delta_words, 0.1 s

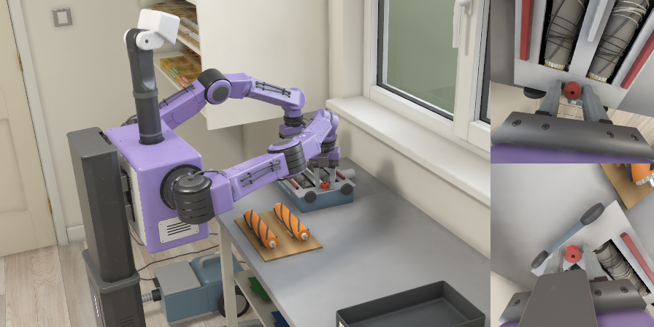R 203 885 1848, 0 100 0, -97 0 22, 38. L 122 885 2091, 0 100 0, -91 0 -42, 39. Base. Camera 964, -2 40 92, 100 6 0

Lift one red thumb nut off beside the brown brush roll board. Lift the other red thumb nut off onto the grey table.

R left 1 away 1 cw 34 open 6 L right 0 cw 34 B500500500
